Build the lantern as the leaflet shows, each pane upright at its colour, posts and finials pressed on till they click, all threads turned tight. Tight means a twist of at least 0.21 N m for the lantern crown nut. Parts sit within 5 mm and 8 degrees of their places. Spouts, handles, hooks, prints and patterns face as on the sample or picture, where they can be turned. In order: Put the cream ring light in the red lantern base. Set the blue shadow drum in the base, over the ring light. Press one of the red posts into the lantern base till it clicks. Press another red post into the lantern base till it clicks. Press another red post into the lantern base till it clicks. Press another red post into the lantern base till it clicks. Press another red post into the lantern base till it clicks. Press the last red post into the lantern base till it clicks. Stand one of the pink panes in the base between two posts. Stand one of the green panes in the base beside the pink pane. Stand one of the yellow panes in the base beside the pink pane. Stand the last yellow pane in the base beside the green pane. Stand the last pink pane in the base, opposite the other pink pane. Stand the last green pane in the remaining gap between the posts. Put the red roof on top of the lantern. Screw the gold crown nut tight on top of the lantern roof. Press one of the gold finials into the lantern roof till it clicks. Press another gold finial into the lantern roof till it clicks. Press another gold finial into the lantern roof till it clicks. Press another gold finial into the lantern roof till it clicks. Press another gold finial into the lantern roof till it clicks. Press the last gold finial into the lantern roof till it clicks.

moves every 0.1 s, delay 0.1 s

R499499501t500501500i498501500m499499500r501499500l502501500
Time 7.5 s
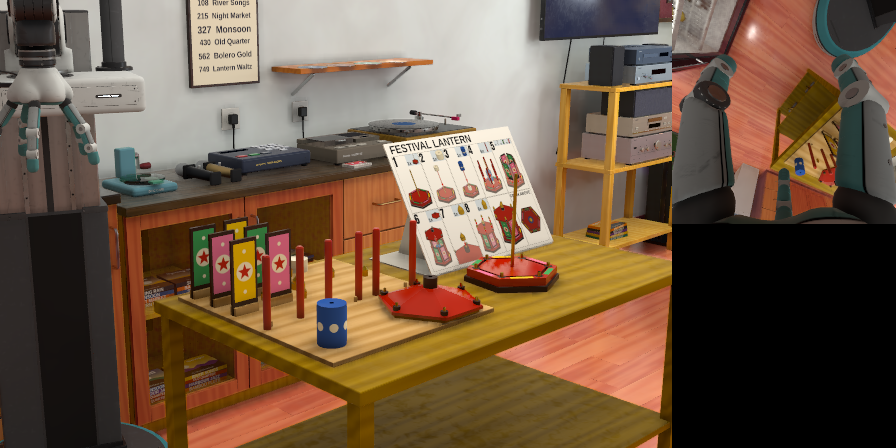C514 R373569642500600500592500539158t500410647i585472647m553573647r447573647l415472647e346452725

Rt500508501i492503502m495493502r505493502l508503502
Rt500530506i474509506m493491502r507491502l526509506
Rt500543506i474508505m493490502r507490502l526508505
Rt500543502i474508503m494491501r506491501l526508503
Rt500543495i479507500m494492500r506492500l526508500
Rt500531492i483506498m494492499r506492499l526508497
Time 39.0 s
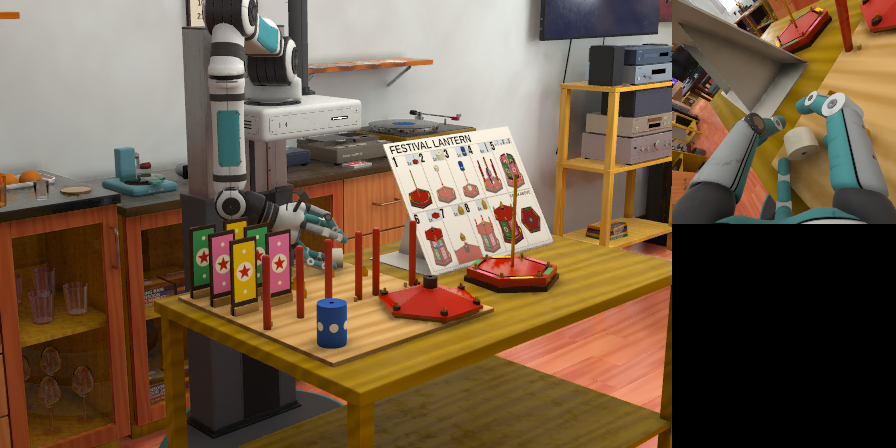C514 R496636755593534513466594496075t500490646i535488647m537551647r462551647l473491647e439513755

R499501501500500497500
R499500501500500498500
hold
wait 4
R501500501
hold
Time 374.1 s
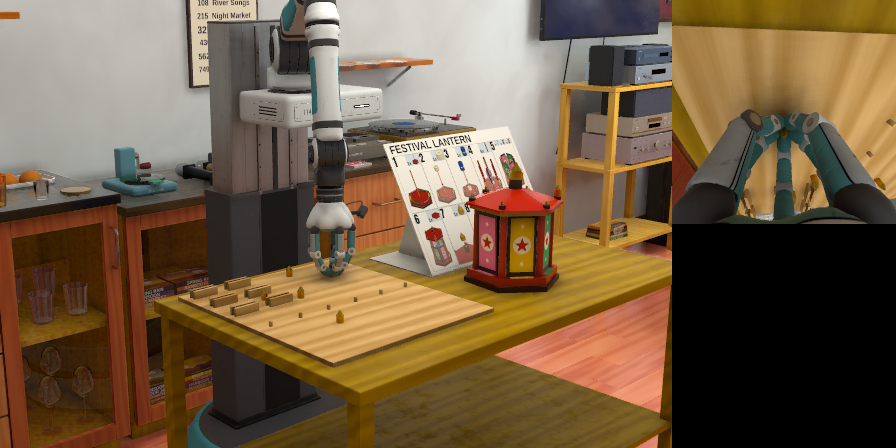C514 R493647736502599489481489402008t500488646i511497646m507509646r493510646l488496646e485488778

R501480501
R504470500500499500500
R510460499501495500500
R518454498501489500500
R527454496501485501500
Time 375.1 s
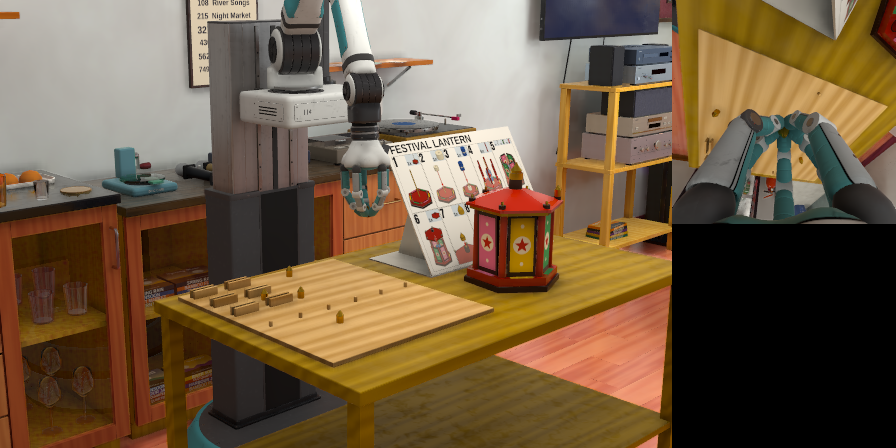C514 R518610732503600492524491403008t500488646i511497646m507509646r493510646l488496646e492469797

R548477492502477500500
R549479492501477500500
R550481492500476500500
R551483492500476500500
R551486492501477500500
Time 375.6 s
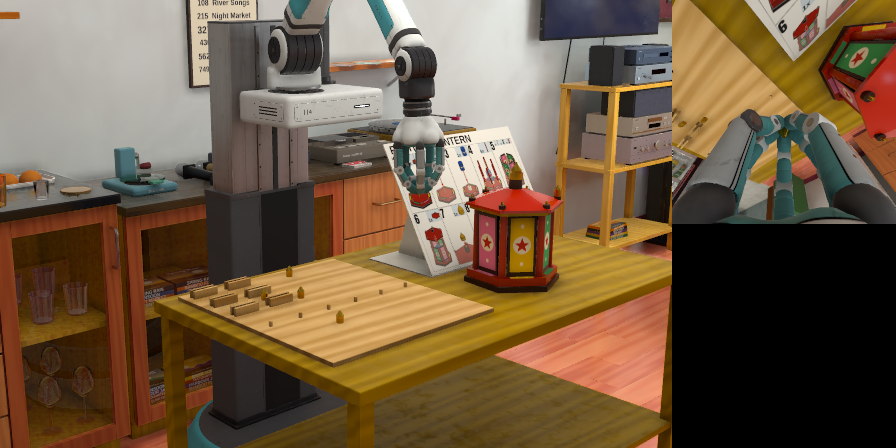C514 R546598727505600496565494424008t500488646i511497646m507509646r493510646l488496646e503473798

R552488491501477499500m484478480l527510479
R553490491501476499500
R552491492500476499500
R552494491500477499500
R552497491500478499500
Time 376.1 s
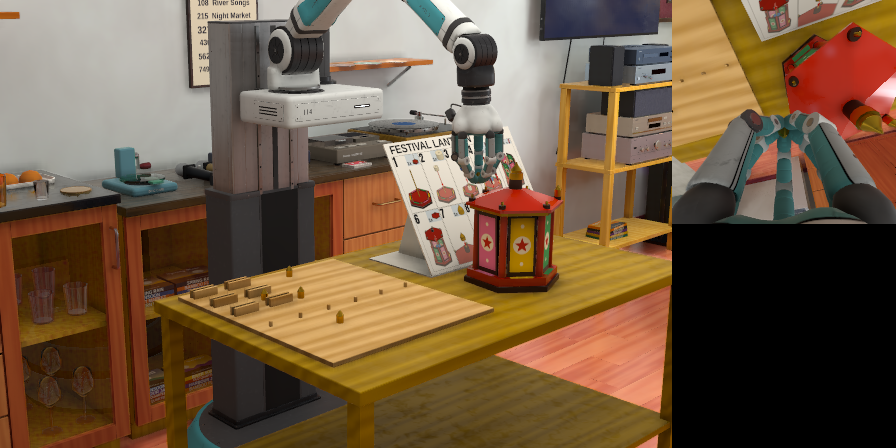C514 R575593723506600500592495460008t500488646i511497646m507510646r493510646l488496646e516487794

R549501492500480498500
R544503492500482498500
R535506493500488499500
R527509496500494499500
R517509497
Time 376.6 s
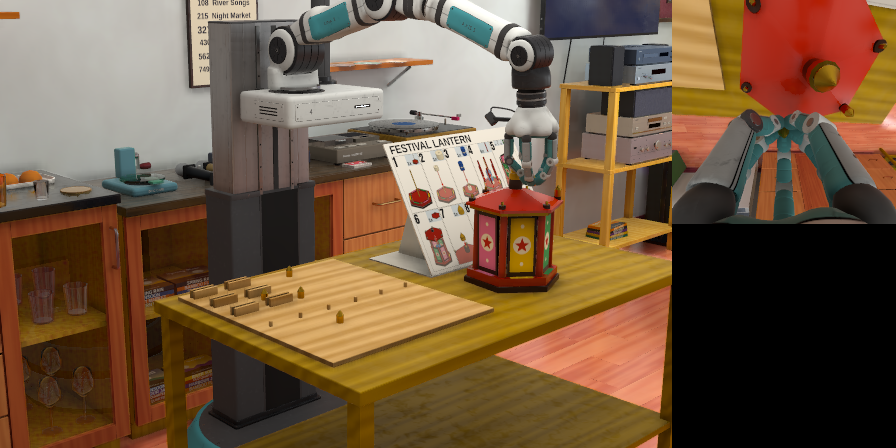C514 R600595719506600503599494491008t500488646i511497646m507510646r493510646l488496646e528511789

R509509498
R503507500499500499500
R500504500
R499501500
hold
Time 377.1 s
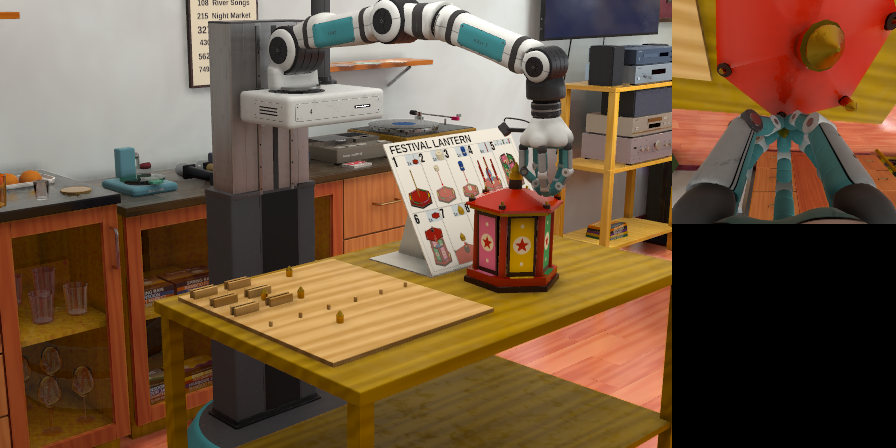C514 R604600718507600502599493492008t500488646i511497646m507510646r493510646l488496646e530517789

hold
hold
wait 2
R497498500
R496498500
hold
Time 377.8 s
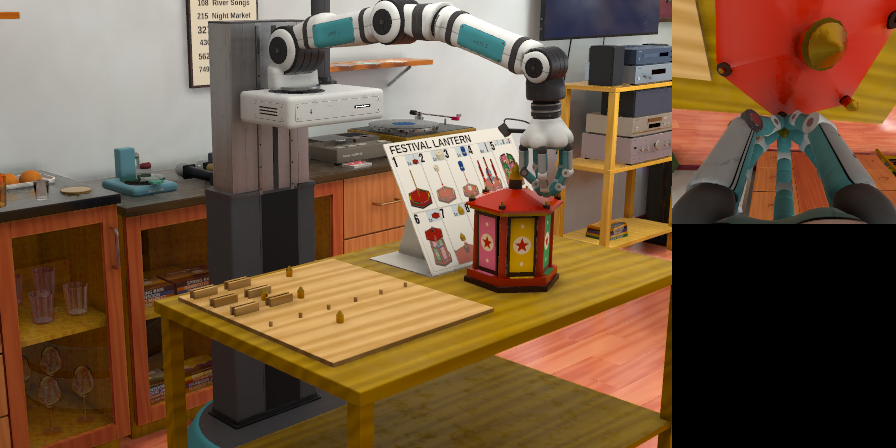C514 R604600718507600502599493492008t500488646i511497646m507510646r493510646l488496646e530517788

hold
hold
R499503501
R499506502
R499506502
R498504501
